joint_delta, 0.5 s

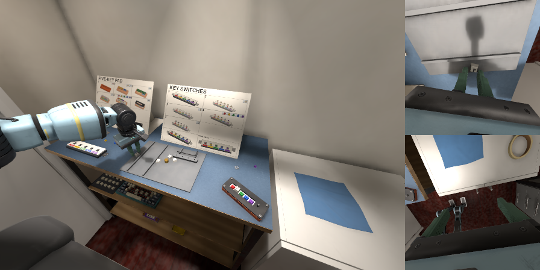R joints -4 114 41 115 -68 89 -141, 415 -377 200, 0 0 -100, 0 -100 0, 110. L joints 122 63 -107 86 85 -79 -85, 537 480 25, 5 13 -99, -95 32 0, 22. Torso joints 411. Base. Camera 194 28 472, 76 25 -60, 32 -95 0

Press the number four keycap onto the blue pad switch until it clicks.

L500500500500500500500492 B500500500
